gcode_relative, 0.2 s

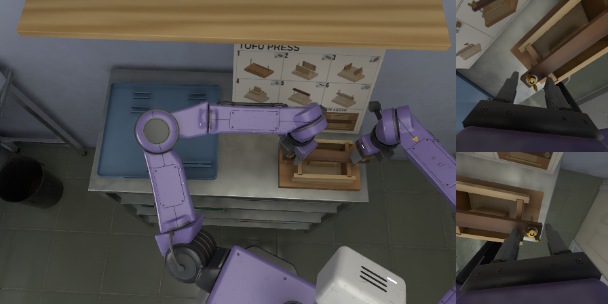R 531 -53 126, 0 0 -100, 70 -72 0, 54. L 446 139 126, 0 0 -100, -45 -89 0, 54. Base. Camera 64 145 1048, 31 16 -94, 44 -90 -1

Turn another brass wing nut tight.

T1 G91 G1 X0.0 Y0.0 Z0.0 A0.0 B0.0 C0.2 S13.8
T2 G91 G1 X0.0 Y0.0 Z0.0 A0.0 B0.0 C0.2 S13.8
